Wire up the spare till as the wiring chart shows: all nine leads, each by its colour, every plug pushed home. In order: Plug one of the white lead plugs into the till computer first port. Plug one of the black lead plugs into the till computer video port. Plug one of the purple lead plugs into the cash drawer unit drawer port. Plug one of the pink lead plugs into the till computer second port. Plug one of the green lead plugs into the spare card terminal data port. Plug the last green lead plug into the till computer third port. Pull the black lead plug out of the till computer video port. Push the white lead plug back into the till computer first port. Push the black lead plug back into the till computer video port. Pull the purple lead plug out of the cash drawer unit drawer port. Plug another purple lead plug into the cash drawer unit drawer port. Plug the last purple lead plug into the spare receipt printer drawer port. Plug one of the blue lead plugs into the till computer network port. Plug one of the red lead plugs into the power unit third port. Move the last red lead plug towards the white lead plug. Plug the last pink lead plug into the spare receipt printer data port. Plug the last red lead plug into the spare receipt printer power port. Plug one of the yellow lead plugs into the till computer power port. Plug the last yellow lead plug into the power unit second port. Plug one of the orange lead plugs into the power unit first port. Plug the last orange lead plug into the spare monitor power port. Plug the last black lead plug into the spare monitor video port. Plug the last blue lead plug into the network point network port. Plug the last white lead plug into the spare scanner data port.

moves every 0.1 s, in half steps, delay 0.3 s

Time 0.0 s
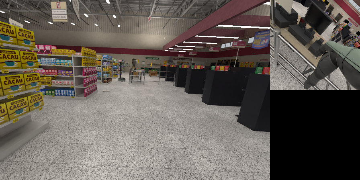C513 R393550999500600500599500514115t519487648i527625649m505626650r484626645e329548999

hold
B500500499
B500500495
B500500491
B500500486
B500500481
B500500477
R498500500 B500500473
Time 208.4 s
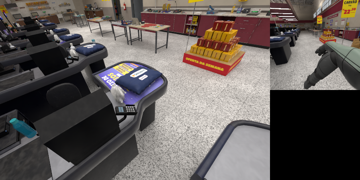C540 R999668073433574509489478597115t519487648i527625649m505626650r484626645e999706003

B508500500
B511500500
B514500501
B517500501
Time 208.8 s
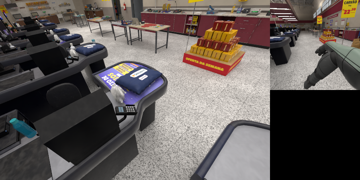C540 R999668074433574509489478597115t519487648i527625649m505626650r484626645e999706004

B520500501
B523500501
B525500501
B528500501
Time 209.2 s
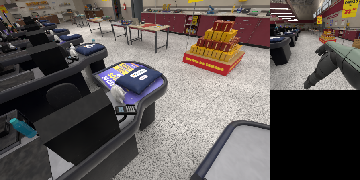C540 R999668078433574509489478597115t519487648i527625649m505626650r484626645e999706008

B530500501
B533500501
B536500501
B538500500
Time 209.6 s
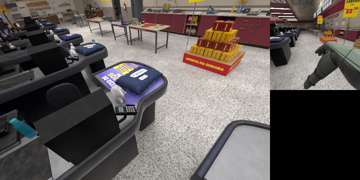C540 R999668086433574509489478597115t519487648i527625649m505626650r484626645e999706016

B540500500
B543500501
B545500501
B547500501
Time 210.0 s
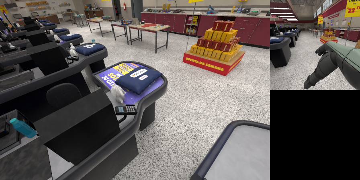C540 R999668098433574509488478597115t519487648i527625649m505626650r484626645e999706028

B549500501
B551500501
B553500501
B555501502
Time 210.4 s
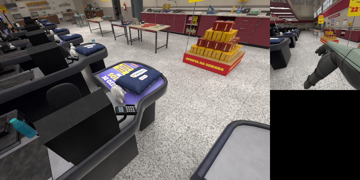C540 R999668112433574509488478597115t519487648i527625649m505626650r484626645e999706043

B556501502
B558500499
B560500499
B560500501
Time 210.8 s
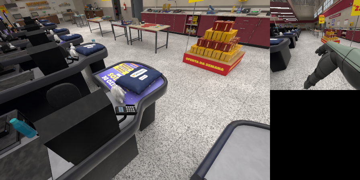C540 R999668129433574508487478597115t519487648i527625649m505626650r484626645e999706060

B561500501
B563500501
B564500502
B565500501
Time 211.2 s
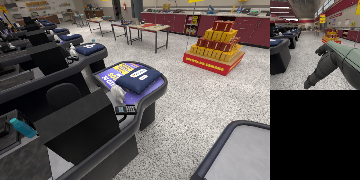C540 R999668148433574508487478597115t519487648i527625649m505626650r484626645e999706079

B565500501
B566500502
B567500502
B567500501
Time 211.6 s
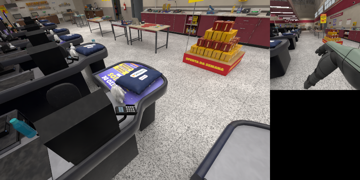C540 R999668169433574508487478597115t519487648i527625649m505626650r484626645e999706100

B567500501
B567500502
B567500502
B567500501
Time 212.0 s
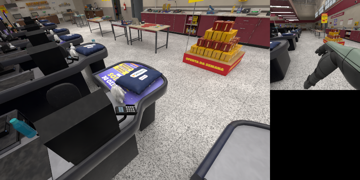C540 R999668190433574508487478597115t519487648i527625649m505626650r484626645e999706121

B567500501
B566500501
B565501502
B565501502
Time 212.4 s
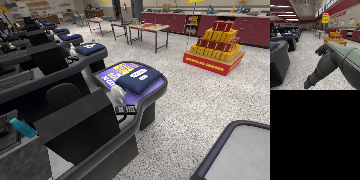C540 R999668211433574508486478597115t519487648i527625649m505626650r484626645e999706143

B565500499
B563500499
B562500501
B561500501
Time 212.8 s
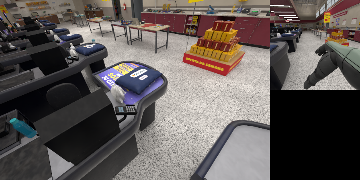C540 R999668231433574507486478596115t519487648i527625649m505626650r484626645e999706164

B560500501
B559500502
B557500501
B555500501
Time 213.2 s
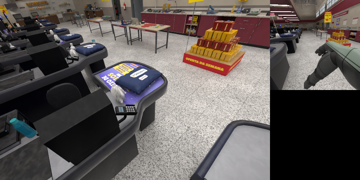C540 R999668252433574507486478596115t519487648i527625649m505626650r484626645e999706184

B554500501
B552500501
B550500501
B548500501
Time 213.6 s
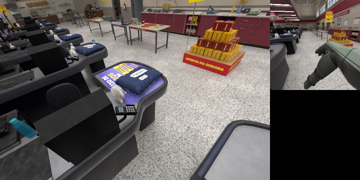C540 R991668270433574507485478596115t519487648i527625649m505626650r484626645e999706202

B546500501
B544500501
B542500501
B540500501
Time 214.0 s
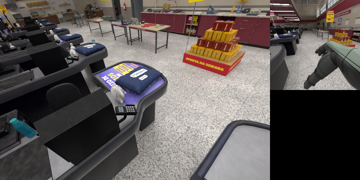C540 R975668286433574507485478596115t519487648i527625649m505626650r484626645e999706218

B537500501
B534500501
B532500501
B529500501
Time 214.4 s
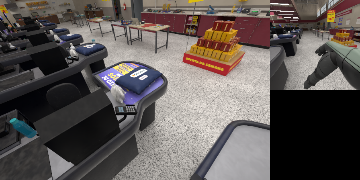C540 R961668299433574506485478596115t519487648i527625649m505626650r484626645e999706232

B526500500
B524500500
B522500500
B519500501
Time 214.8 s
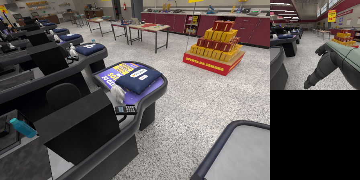C540 R951668309433574506484478596115t519487648i527625649m505626650r484626645e999706242

B515500501
B512500500
B510500500
B507500500
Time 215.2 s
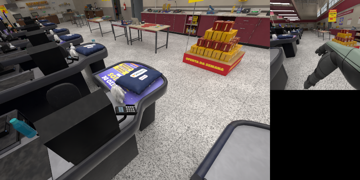C540 R944668315433574506484478596115t519487648i527625649m505626650r484626645e999706249

B504500500
hold
B502500500
B504500500
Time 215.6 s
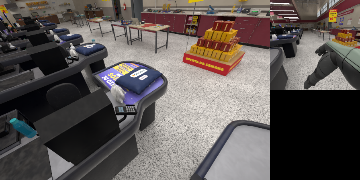C540 R940668319433574506484478596115t519487648i527625649m505626650r484626645e999706252

B507500500
B511500500
B514500500
B516500500
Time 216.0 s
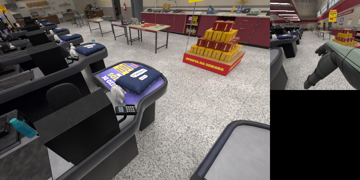C540 R940668319433574506484478596115t519487648i527625649m505626650r484626645e999706253

B519500500
B522500500
B525500500
B527500500
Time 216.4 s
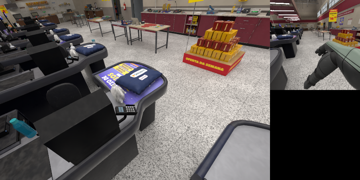C540 R935668323433574506484478596115t519487648i527625649m505626650r484626645e999706257

B530500500
B532500500
B535500500
B538500500
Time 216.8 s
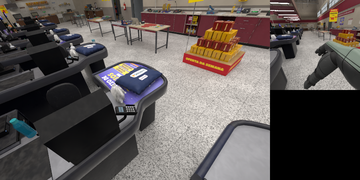C540 R928668331433574506484478596115t519487648i527625649m505626650r484626645e999706265

B540500500
B542500500
B544500500
B546500500
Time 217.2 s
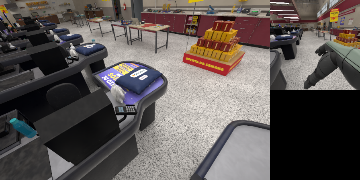C540 R917668342433574506484478596115t519487648i527625649m505626650r484626645e998706276

B548500500
B551500500
B553500499
B554500499
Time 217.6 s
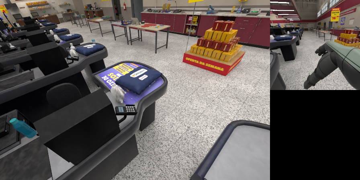C540 R903668356433574506484478596115t519487648i527625649m505626650r484626645e984706290

B556500500
B558500500
B559500500
B560500500
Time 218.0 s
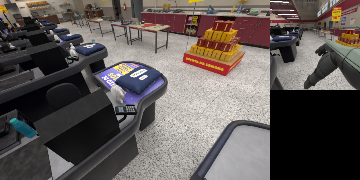C540 R886668373433574506484478596115t519487648i527625649m505626650r484626645e968706306

B561500500
B563500500
B564500500
B564500500
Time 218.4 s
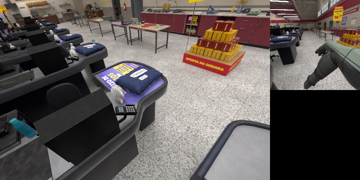C540 R867668391433574506484478596115t519487648i527625649m505626650r484626645e949706325

B565500500
B566500500
B566500500
B566500500
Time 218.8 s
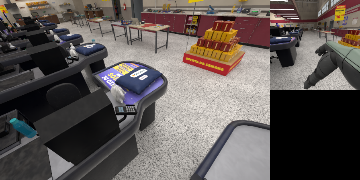C540 R847668411433574506484478596115t519487648i527625649m505626650r484626645e929706345

B567500500
B568500500
B568500499
B567500499
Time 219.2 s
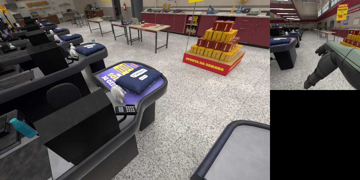C540 R826668432433574506484478596115t519487648i527625649m505626650r484626645e908706366

B566500500
B566500500
B566500500
B566500500
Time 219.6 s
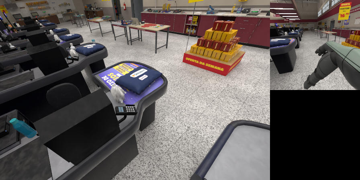C540 R805668454433574506485478596115t519487648i527625649m505626650r484626645e886706387

B565500500
B564500500
B562500500
B561500500
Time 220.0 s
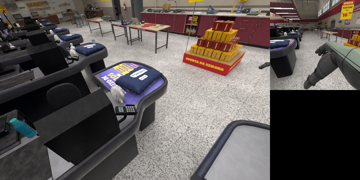C540 R787668472433574506485478596115t519487648i527625649m505626650r484626645e865706408

B561500500
B560500500
B558500500
B556500500
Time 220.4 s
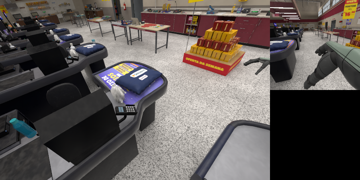C540 R764668495433574506485478596115t519487648i527625649m505626650r484626645e846706428

B554500500
B552500500
B551500500
B549500499
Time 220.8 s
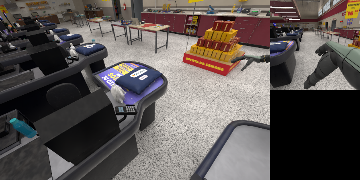C540 R745668514433574506485478596115t519487648i527625649m505626650r484626645e827706447

B547500499
B545500500
B543500500
B540500500
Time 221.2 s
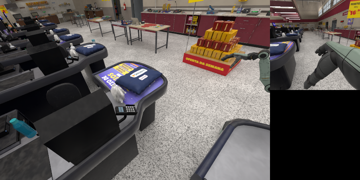C540 R729668530433574506485478596115t519487648i527625649m505626650r484626645e811706463

B538500500
B536500500
B533500500
B530500500
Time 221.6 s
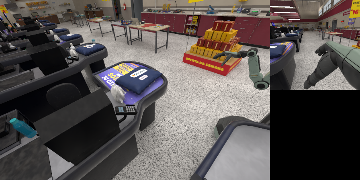C540 R716668544433574506485478596115t519487648i527625649m505626650r484626645e797706477

B528500500
B525500500
B522500500
B520500500
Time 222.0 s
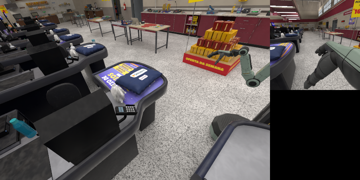C540 R705668554433574506485478596115t519487648i527625649m505626650r484626645e787706487

B517500500
B514500500
B511500500
B509500500
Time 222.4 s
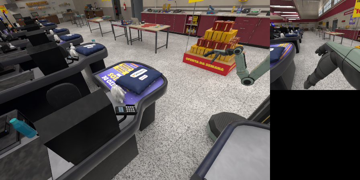C540 R698668562433574506485478596115t519487648i527625649m505626650r484626645e779706495

B506500500
hold
hold
hold
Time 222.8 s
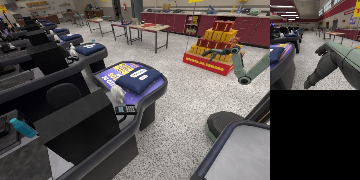C540 R694668565433574506485478596115t519487648i527625649m505626650r484626645e775706498

hold
B502500500
B505500500
B508500499
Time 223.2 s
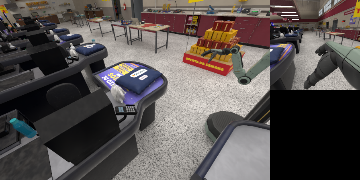C540 R694668566433574506485478596115t519487648i527625649m505626650r484626645e775706499

B510500499
B513500499
B517500498
B520500498
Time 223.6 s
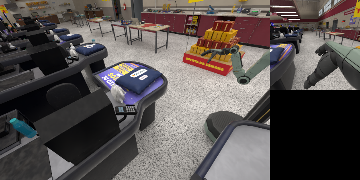C540 R692668567433574507485478596115t519487648i527625649m505626650r484626645e774706500

B522500498
B524500498
B527500497
B530500497
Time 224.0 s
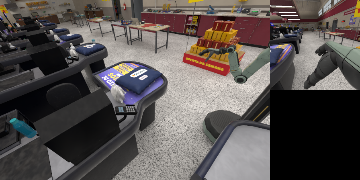C540 R688668573433574507485478596115t519487648i527625649m505626650r484626645e769706506

B532500497
B535500497
B538500496
B540500496
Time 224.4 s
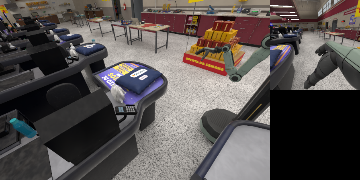C540 R680668582433574507486478596115t519487648i527625649m505626650r484626645e761706514

B542500496
B544500496
B547500496
B549500495
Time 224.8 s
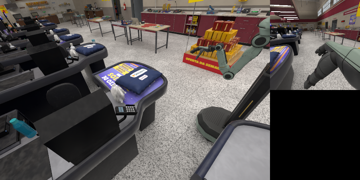C540 R669668595433574508487478597115t519487648i527625649m505626650r484626645e749706527

B550500495
B552500495
B554500495
B556500495
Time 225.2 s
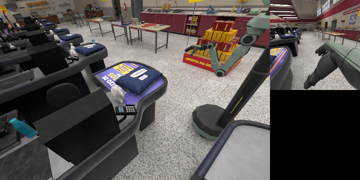C540 R656668612433574509488478597115t519487648i527625649m505626650r484626645e735706542

B558499495
B559499494
B560500496
B561500496
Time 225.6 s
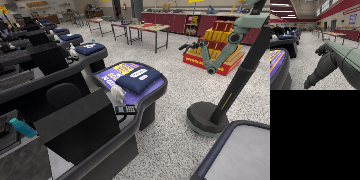C540 R642668631433574510489478597115t519487648i527625649m505626650r484626645e720706560

B562499494
B564499494
B565500496
B565500496
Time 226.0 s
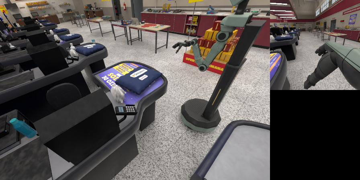C540 R625668653433574511491478597115t519487648i527625649m505626650r484626645e702706581

B566500494
B566499494
B567499493
B567500495
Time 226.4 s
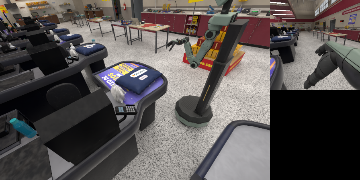C540 R608668677433574512493478597115t519487648i527625649m505626650r484626645e684706603

B567500496
B567500494
B567499493
B567499493
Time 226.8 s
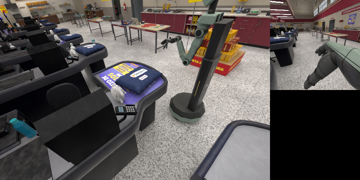C540 R591668702434574513495478597115t519487648i527625649m505626650r484626645e665706627

B566500496
B566500496
B565500494
B565499494
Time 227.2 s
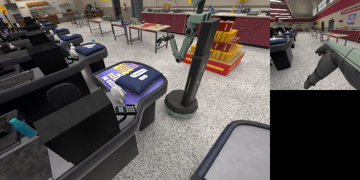C540 R575668727434574515497478597115t519487648i527625649m505626650r484626645e647706651

B564499494
B563500496
B561500496
B560500494
